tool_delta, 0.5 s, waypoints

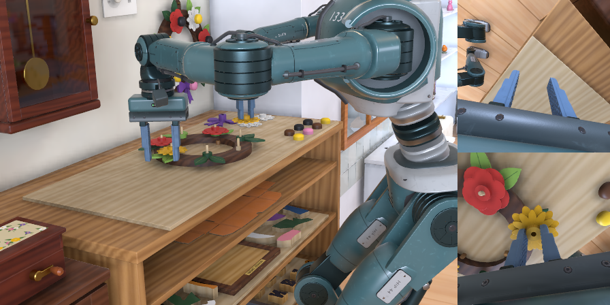R 35 395 1735, 0 100 1, 91 0 40, 21. L -147 347 1185, 0 100 0, -100 0 6, 46. Base. Camera 492, -1 28 96, 100 4 0

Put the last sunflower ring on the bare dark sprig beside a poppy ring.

R479471507500500500479 L500500500 B500500500
